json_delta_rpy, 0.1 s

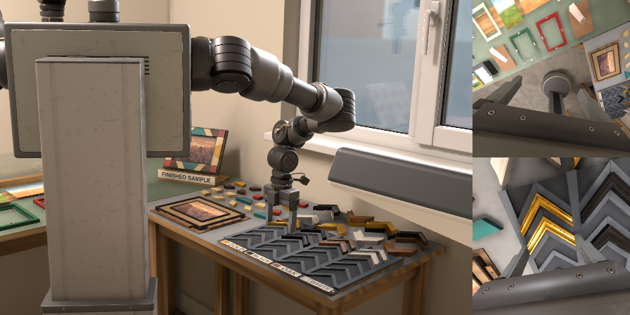R 449 -450 19, -1 1 -100, -80 -60 0, 87. L 588 235 498, 0 0 -100, 0 -100 0, 110. Base. Camera -1146 -184 619, 97 -8 -23, -8 -100 2

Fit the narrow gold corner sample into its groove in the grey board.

{"right": {"grip": 0.93}}
